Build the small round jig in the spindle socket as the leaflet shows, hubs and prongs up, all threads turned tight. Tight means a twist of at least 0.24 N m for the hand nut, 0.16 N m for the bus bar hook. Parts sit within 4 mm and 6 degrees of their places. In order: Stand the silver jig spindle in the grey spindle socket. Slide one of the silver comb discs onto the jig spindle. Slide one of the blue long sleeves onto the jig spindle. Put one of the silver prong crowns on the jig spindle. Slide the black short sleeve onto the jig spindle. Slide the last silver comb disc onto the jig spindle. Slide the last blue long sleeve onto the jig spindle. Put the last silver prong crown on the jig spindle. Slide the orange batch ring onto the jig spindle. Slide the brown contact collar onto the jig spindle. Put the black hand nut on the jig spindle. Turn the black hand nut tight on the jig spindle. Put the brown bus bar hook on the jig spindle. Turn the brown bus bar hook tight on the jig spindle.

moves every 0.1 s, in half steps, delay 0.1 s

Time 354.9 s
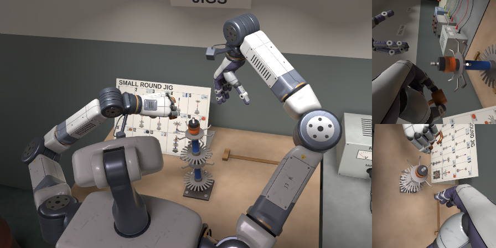C539 R521657469527591467442542570096t515487623i521606624m504606625r487607621l472604602e564642411 L474680487539561569408517536012t516473624i516436626m507455563r490457556l478458551e365697466

L535460431549526507500
L530470445537522505500
L519480464524514503500
L509488484512508501500
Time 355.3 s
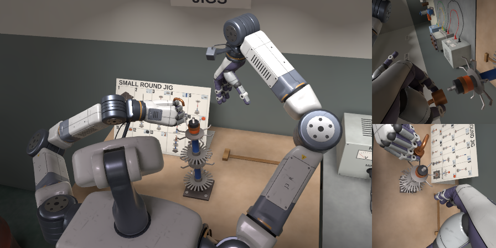C539 R521657469527591468442542570096t515487623i521606624m504606625r487607621l472604602e564642411 L481673476548542577415501552012t516472624i516436626m507455563r490457556l478458551e370692468

L503496494
hold
hold
hold
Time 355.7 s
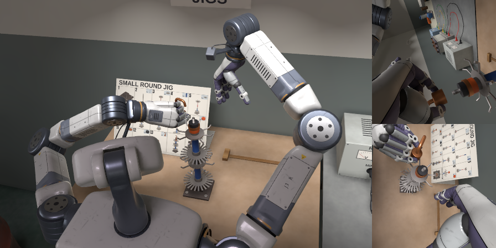C539 R521657469527591468442542570096t515487623i521606624m504606625r487607621l472604602e564642411 L481672475549541577416500554012t516472624i516436626m507455563r490457556l478458551e371692469

hold
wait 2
L501500502
L511500508503500501500
L523502517504500503500
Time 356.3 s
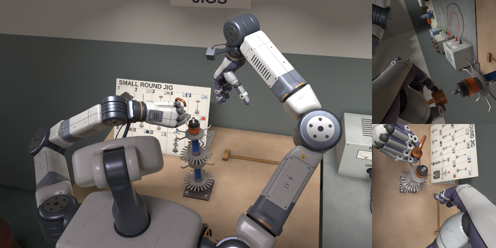C539 R521657469527591468442542570096t515487623i521606624m504606625r487607621l472604602e564642411 L482672476549541577416500554012t516472624i516436626m507455563r490457556l478458551e371692469

L535504527506500503500
L541508530506500503500
L529512521
L514516509
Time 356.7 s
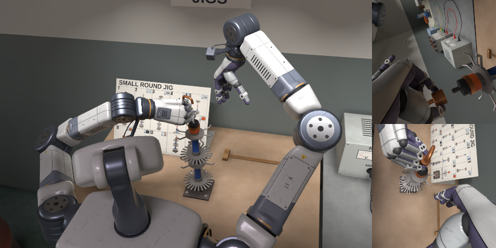C539 R521657469527591468442542570096t515487623i521606624m504606625r487607621l472604602e564642411 L489674481548539579416496554012t516472624i516436626m507455563r490457556l478458551e378693471

L502512499
hold
hold
hold
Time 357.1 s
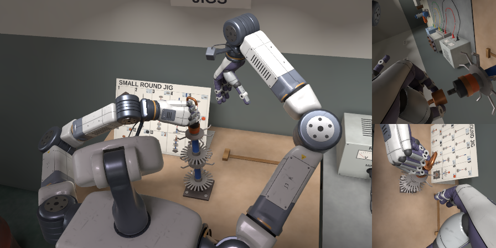C539 R521657469527591468442542570096t515487623i521606624m504606625r487607621l472604602e564642411 L490676481548539579416496553012t516472624i516436626m507455563r490457556l478458551e378694471

hold
hold
hold
L500500500
L501502502498500501500
